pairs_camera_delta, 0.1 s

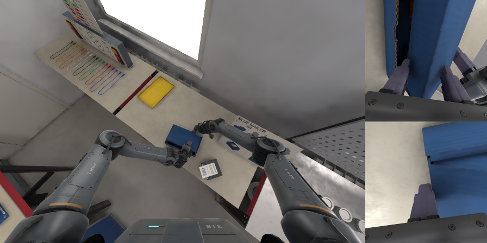R 93 79 971, -37 19 91, -38 86 -33, 0. L 42 181 881, 29 -17 94, 32 -91 -26, 57. Base. Head 0 69. Camera 1004, 0 -36 -93

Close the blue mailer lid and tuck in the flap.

R: position x=+0 y=+0 z=+0 | L: position x=-2 y=+4 z=+7 rotation rx=-4.0 ry=-1.9 rz=+0.7 grip=-2
